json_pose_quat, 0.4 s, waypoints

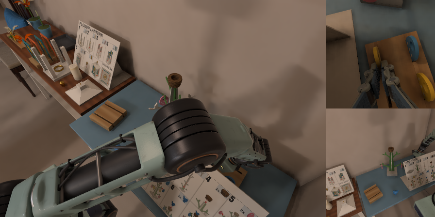R 542 -123 58, -5 45 -89, 99 10 0, 5. Base. Camera 189 -236 780, 45 47 -76, 73 -68 1
{"arm": {"position": [0.542, -0.123, 0.058], "rotation": [0.173, -0.652, -0.721, -0.155], "gripper": 0.005}, "base": [0.000, 0.000, 0.000]}

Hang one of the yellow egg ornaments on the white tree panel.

{"arm": {"position": [0.550, -0.123, 0.116], "rotation": [0.170, -0.659, -0.716, -0.157], "gripper": 0.000}}
